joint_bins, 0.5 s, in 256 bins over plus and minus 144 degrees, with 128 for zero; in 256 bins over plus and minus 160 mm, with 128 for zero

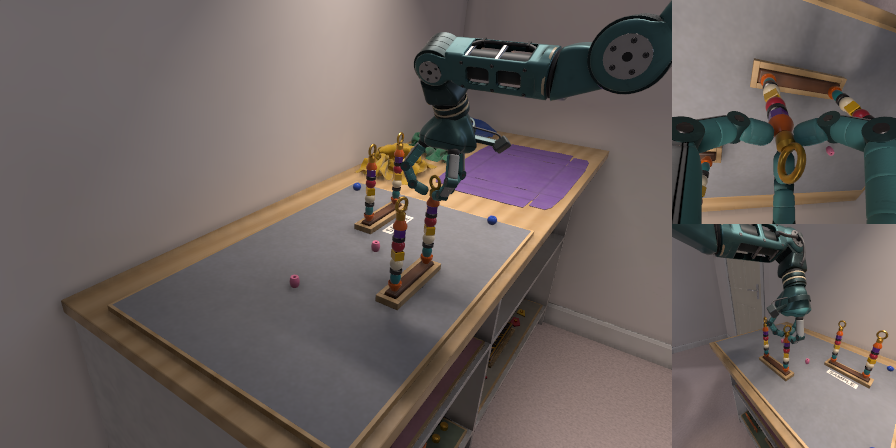R joints 0 42 48 -27 -98 -76, 592 -21 169, 6 21 -98, 28 94 21, 20, tips 0 -19 136, 16 9 136, -15 9 136. Torso joints 836. Base. Camera 259 738 510, 52 -73 -44, -81 -59 2

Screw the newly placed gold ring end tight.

128 124 136 132 144 88 35 128 128 128 128 128 128 128 128 128 128 128 128 128
